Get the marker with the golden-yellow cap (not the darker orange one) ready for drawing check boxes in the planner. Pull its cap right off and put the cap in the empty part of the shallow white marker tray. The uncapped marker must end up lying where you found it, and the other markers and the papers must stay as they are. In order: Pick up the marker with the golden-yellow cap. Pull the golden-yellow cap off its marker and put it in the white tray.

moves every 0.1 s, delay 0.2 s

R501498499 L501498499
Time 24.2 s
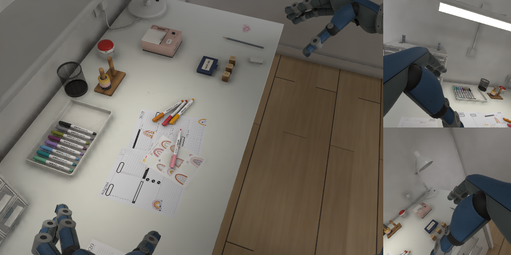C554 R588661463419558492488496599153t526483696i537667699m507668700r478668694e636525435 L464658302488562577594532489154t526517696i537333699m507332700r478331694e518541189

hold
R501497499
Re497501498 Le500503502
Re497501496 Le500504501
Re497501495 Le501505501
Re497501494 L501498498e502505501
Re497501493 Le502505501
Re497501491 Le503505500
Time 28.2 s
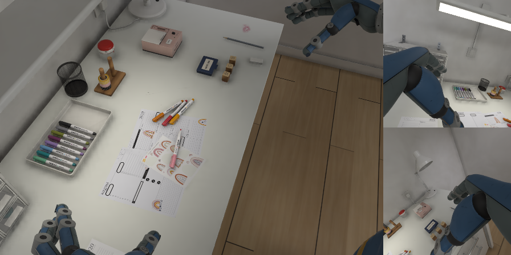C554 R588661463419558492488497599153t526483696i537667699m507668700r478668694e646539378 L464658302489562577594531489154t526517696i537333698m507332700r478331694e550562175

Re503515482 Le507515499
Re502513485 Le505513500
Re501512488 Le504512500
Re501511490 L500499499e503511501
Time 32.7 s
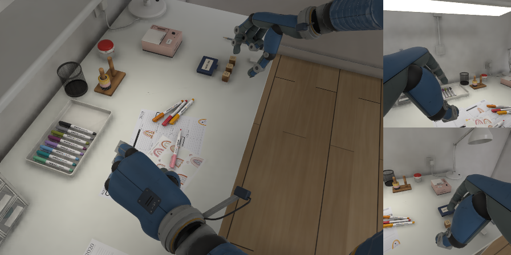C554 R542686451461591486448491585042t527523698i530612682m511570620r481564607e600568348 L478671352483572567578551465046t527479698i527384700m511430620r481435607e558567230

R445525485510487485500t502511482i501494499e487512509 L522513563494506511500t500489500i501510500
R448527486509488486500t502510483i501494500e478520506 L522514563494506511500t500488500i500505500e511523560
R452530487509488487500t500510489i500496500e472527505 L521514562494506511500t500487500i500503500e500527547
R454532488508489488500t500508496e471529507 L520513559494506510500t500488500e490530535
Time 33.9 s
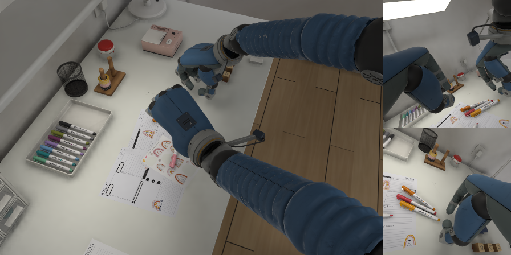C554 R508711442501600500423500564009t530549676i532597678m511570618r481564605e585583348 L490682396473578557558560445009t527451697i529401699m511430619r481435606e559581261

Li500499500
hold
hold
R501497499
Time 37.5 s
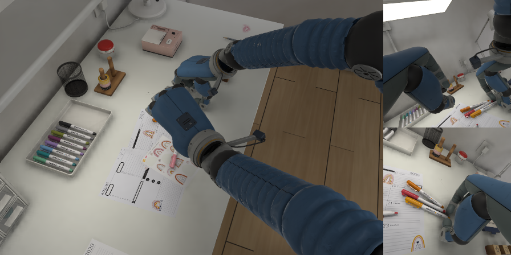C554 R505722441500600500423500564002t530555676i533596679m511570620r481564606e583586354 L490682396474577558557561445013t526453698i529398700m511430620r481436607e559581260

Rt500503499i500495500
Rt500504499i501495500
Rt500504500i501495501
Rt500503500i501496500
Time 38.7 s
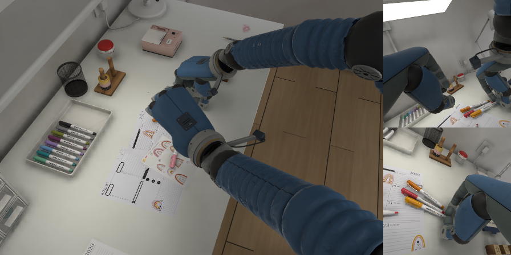C554 R505722441500600500423500564000t529560675i533587678m511570613r481565600e583586354 L490682396474577558557561445013t526453698i529398700m511430620r481436607e559581260

Rt501505498m500500495r500501496
Rt501506498i501494497m500501496r500501496
R501495498r500502498
R501488498t501507498i501493497m500501501r500501500
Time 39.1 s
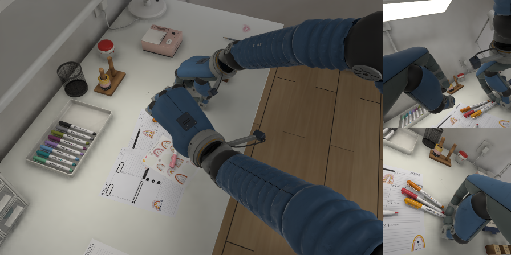C554 R505722441500600500423500564000t529560675i534587678m511570606r481566595e583586354 L490682396474577558557561445013t526453698i529398700m511430620r481436607e559581260

R502485499500499503500t501508497
R503484500499499506500i501492496r500499501
R505487500497498510500t502509496i502491495
R505490499495498512500
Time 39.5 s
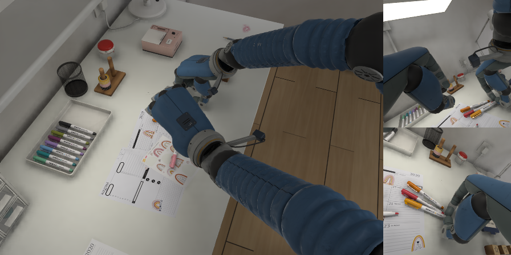C554 R505720440499600500423499564000t529561676i533587679m511571606r481567594e585584355 L490682396474577558558561445013t526453698i529398700m511430620r481436607e559581260

R505491499495497514500t502510496i502490495r500501500
R505490499495497517500
R505488500494497519500t502511495i502489494m500500499r500501499
R506487501494497521500
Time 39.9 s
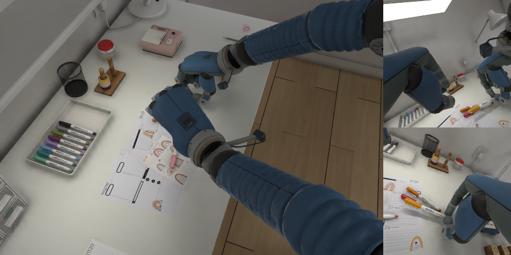C554 R505717440486599496422492562000t530561676i534587679m511571606r481567594e589580361 L491682396474577558557561445013t526453698i529398700m511430620r481436607e558581260

R506487502493497522500i502488493m500500498r500500498
R507488502493497522500t502512494i502487493m500500498
R506489501493496521500
R505490501493496520500
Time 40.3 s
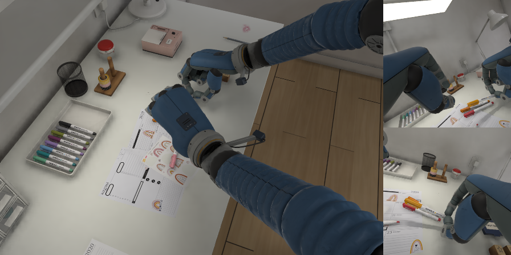C554 R506713440465593489423478560000t530561676i534586679m511571605r481568593e590581367 L490682396474577558557561445013t526453698i529398700m511430620r481436607e558581260

R504491500494497518500t502514494i502486492m500501498r500501498
R504492500494497514500e504514535
R503493499496498510500e503512527
R502495499497498506500e501510519
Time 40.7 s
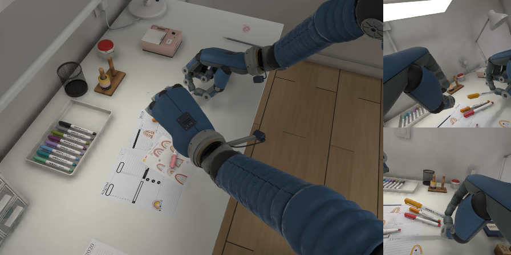C554 R506709441446583482427465559000t529561676i533586679m511572603r481568591e593583378 L490682396474577558557561445013t526453698i529398700m511430620r481436607e558581260

hold
hold
hold
R500498498
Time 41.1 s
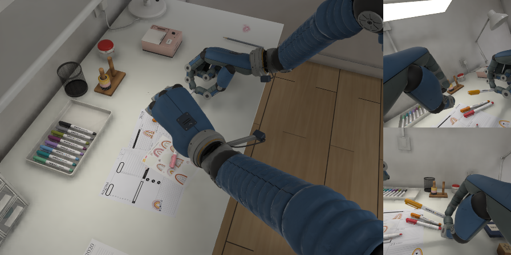C554 R506708441441578479428462559000t529561676i533586679m511572602r481569590e594584382 L490682396474577558557561445013t526453698i529398700m511430620r481436607e558581260

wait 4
R500497498
hold
hold
L504503506e493512507
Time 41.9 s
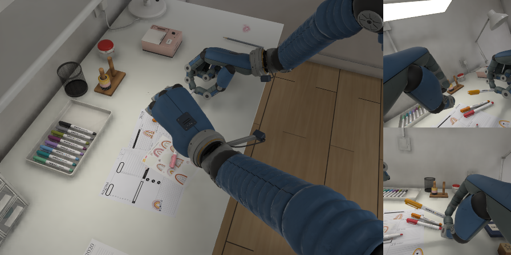C554 R506708440441578478428462559000t529561676i533586679m511572602r481569590e594584382 L490682396474577558557561445013t526453698i529398700m511430620r481436607e558581260

L507508515500499500500e492518513
L512517527500498500500e491527522
L515522535499497501500e491534529
L517524537e491537530
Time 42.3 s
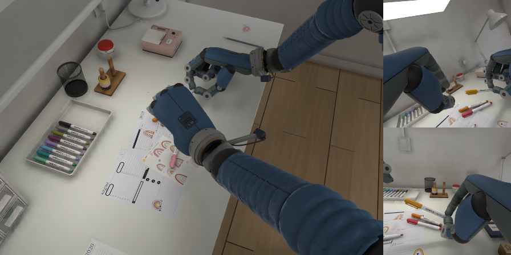C554 R506708440441578478428462559000t529561676i533586679m511572602r481569590e594584382 L492684399473578557558560445013t526453698i529398700m511430620r481436607e557584262

L516521534500497501500e490537526
L513516527e486535519
L510512520e484532512
L506508512e486525507
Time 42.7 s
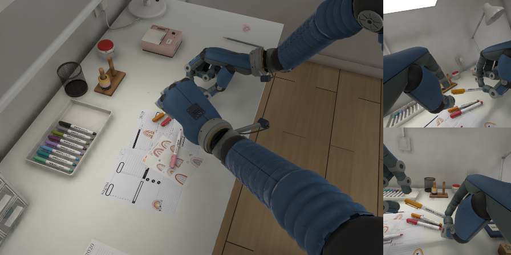C554 R506708440441578478428462559000t529561676i533586679m511572602r481569590e593584382 L496692411471578555559560446013t526453698i529398700m511430620r481436607e555593270

L503503506e489518504
hold
hold
hold
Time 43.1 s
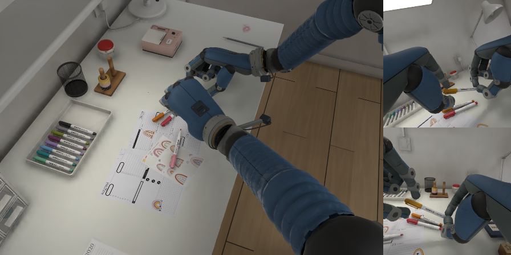C554 R506708440441578478428462559000t529561676i533586679m511572602r481569590e594584382 L497694414471578555560560447013t526453698i529398700m511430620r481436607e552598271

hold
L501498499
Lt500495500i500504500
L501497499e494509500
Lt500495500i500504500e492510499
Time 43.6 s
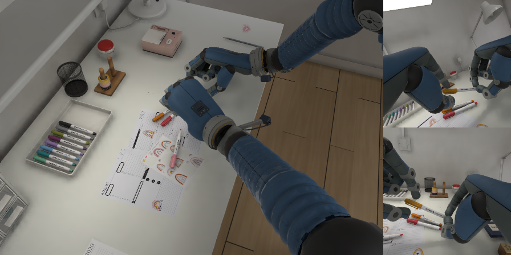C554 R506708440441578478428462559000t529561676i533586679m511572602r481569590e594584382 L497694414471578556559560447012t526453698i529398700m511430620r481436607e552598271

Lt500495500i500504500
Lt500496500i500504500
Lt500496500i500504500
Lt500501500i501504500
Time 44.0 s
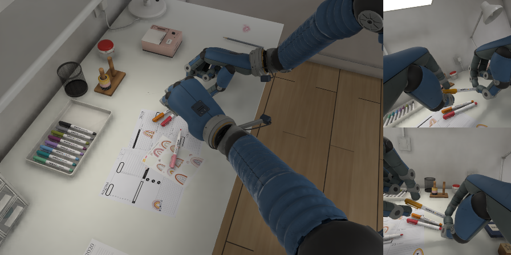C554 R506708440441578478428462559000t529561676i533586679m511572602r481569590e594584382 L497694414471578556559560447003t526446698i529404700m511430620r481436607e551599270

Lt500497499i500502499
Lt501491498i501507498m500500496r500499496
Lt502486496i502511496m500501495r500500495
Lt501486496i502512496m500501495r500500495
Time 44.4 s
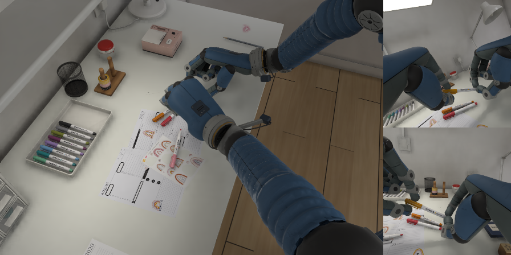C554 R506708440441578478428462559000t529561676i533586679m511572602r481569590e594584382 L497694414471578556559560447000t527444698i529406700m511430619r481435606e550599270

Lt501486496i502513496m500500495r500500495
Lm500500495r500500495
Lm500500495r500499496
Lm500500495r500499496
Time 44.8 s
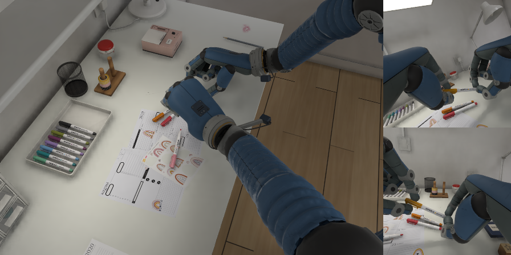C554 R506708440441578478428462559000t529561676i533586679m511572602r481569590e594584382 L497694414471578556559560447000t527443698i529407700m511430612r481435598e550599270

L501497497m500500495r500499496
L500496495m500500495r500499496e492507497
L499495493m500500495r500499496e488507492
L497494491e485508490
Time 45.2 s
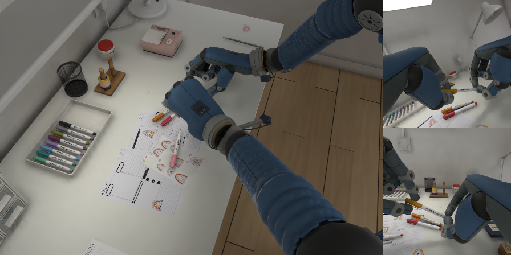C554 R506708440441578478428462559000t529561676i533586679m511572602r481569590e594584382 L498694414471578556559560447000t527443698i529407700m511430605r481434593e550599269

R501499500 L496493489m500498498r500498498e486506489
L495491487e488503488
L495490484
L493488479
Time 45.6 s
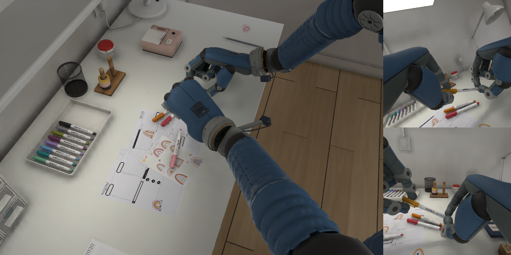C554 R506708440441578478428462559000t530562676i533586679m511572602r481569590e593584382 L496692412471578556559561447000t526443698i529406700m511429602r481432590e546599265

L492487476
L492487477
L494490483
L497493490
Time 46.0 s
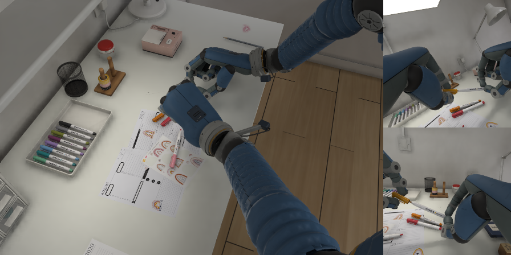C554 R506708440441578478428462559000t530562676i533586679m511572602r481569590e594584382 L494689405471577556559561447000t526443698i529406700m511428602r481431590e544596259

hold
hold
hold
hold
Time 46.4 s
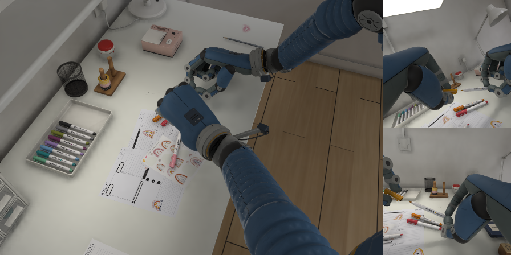C554 R506708440441578478428462559000t530562676i533586679m511572602r481569590e594584382 L493688403471578556559560447000t526443698i529406700m511428602r481431590e544595257

R500498499501501498500 L493499499498501502500
R500499499501501496500 L485501501496502505500
R499500498502502492500 L474502503493503509500
R499502498503502489500 L465504505491504512500
R498503497504503486500 L457505507489505516500
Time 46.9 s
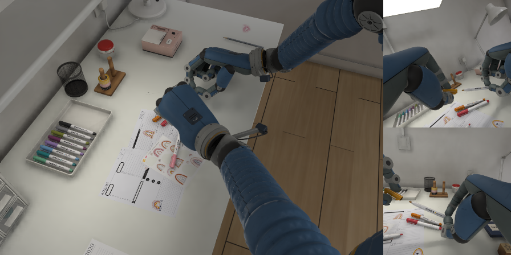C554 R506708440443579479428464559000t530562676i533586679m511572602r481569590e593583380 L491688403470578554557560444000t526443698i529406700m511428602r481431590e544595258

R498504498505503484500 L452505507488505517500
R497504497505503483500 L450506508488505518500
R497504498505503482500 L449505508488505519500
R497504498506503482500t502513494i503485491m500500499 L449506508488505520500
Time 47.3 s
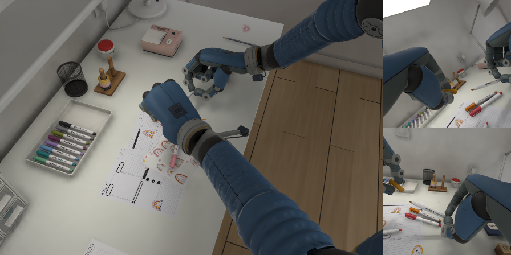C554 R506711440455588483425473560000t530562676i533586679m511572602r481569590e591581371 L477691405461580546544560433000t526443698i529406700m511428602r481431590e546599264

R497504498506503482500 L449506507488505520500
R498505497506504482500e495501487 L449506507488505520500
R498504498506504482500e499500495 L449507507488505520500
R497503498506503483500e500501502 L449507507488505520500t503487496m500500499
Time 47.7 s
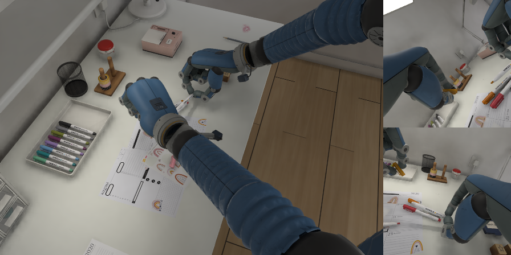C554 R506714440473596489422485561000t530562676i533586679m511572601r481569590e591579364 L459694407448577537528556422000t526443698i529406700m511428602r481431590e546608271

R497502500506503485500e494506498 L451507507489505519500
R496501500505502488500 L454509506489505519500
R497501500504501491500 L459512505490505519500
R499504498502501494500e480519486 L465520504492504515500
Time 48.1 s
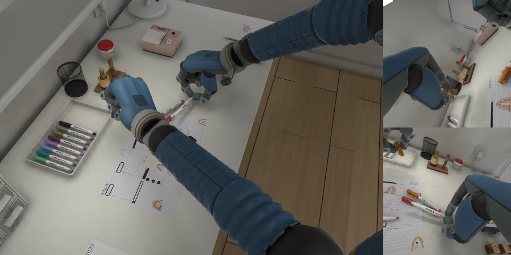C554 R506716440491599495423496564000t530562676i533586679m511572601r481569590e591579362 L442696410436571530513548413000t527443698i529406700m511428601r481431590e544622277

R501506498 L471527503
R502508499501500499500 L479530500
R501509499 L488529498
R501509499 L494523496
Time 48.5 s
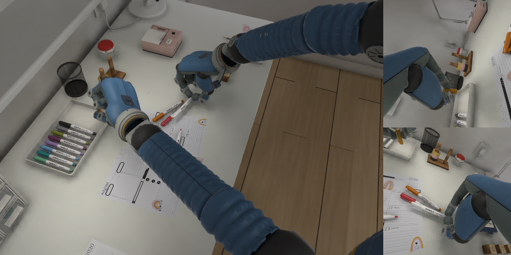C554 R505718440498600497424500565000t530562676i533586679m511572601r481569590e588581358 L430703412429565526503540408000t527443698i529406700m511428601r481431590e541642280

R501508498 L499517496502500502500
R501506498500500500500 L502510496
R502503499
hold
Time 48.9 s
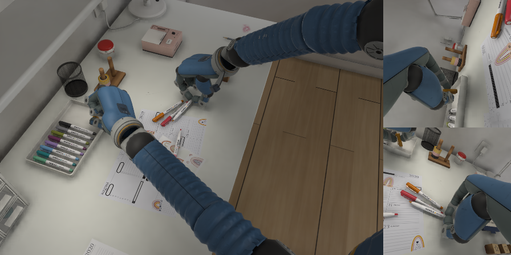C554 R505721440498600498423500564000t530562676i533586679m511572601r481569590e588582361 L427711412428564526503540409000t527443698i529406700m511428601r481431590e540652280

hold
hold
Rt501507497i502491495 Lt501493498i501507498
Rt500501500i500499500 Lt500499500i500501500
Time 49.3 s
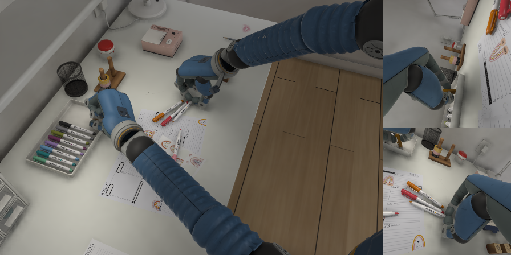C554 R505722440498600498423500564000t530562676i533586679m511572601r481569590e588582362 L427712412427563526502541409000t527443698i529406700m511428601r481431590e540653280

Rt500499500i500501500 Lt500501500i500499500
Rt500497500i500503500 Lt500502500i500497500
Rt500496500i499504500 L506497496t500503500i499496500
Rt500493500i499509500m500499504r500499503 Lt500504500i499496500
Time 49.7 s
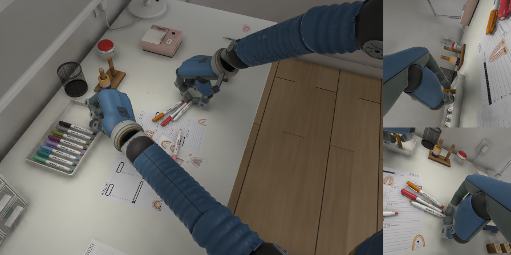C554 R505722440498600498423500564000t529560676i533588679m511572601r481569590e588582362 L427712412427563526503541409003t526445698i529404700m511428601r481431590e540653280

Rt500493500i499509500m500499509r500498508 Lt500504500m500500503r500501503
Rt500496500m500500509r500496510 Lm500501508r500502508
Rm500500510r500497510 Lt500502500m500501506r500502508
Rm500499508r500499507 Lm500501511r500501509
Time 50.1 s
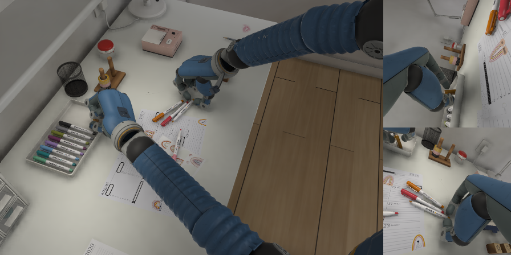C554 R505722440498600498423500564006t529553676i532598679m511571609r481566598e588582362 L427712412427563526503541409009t526449698i529400700m511429604r481433594e540652280

Rm500500503r500500505 Lm499499507r500502508
Rm499500503 Lm499499506r500502507
Rm499500503 Lm500500504r500501504
Rm500500503 Lm500500503
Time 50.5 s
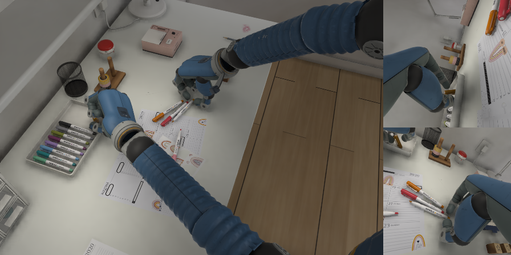C554 R505722440498600498423500564006t529553676i532598679m511571616r481564606e588582362 L427712412427563526503541409009t526450698i529400700m511429614r482435605e540652280

Rm500500502 Lm500500503
Lm500500503
hold
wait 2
L506496497
